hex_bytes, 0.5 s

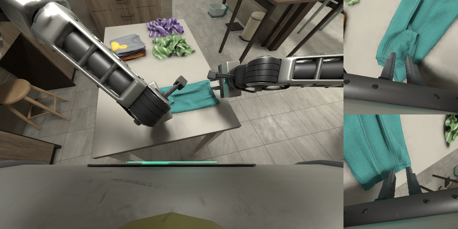R 175 362 337, -19 80 58, -15 -60 78, 23. L -45 354 244, -2 79 61, 45 55 -70, 22. Base. Head 0 62. Camera 1269, 0 88 47, 100 0 0

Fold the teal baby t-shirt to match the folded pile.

7D486E727B3F73D912C3973E73C71351764B74DC43800800800800800
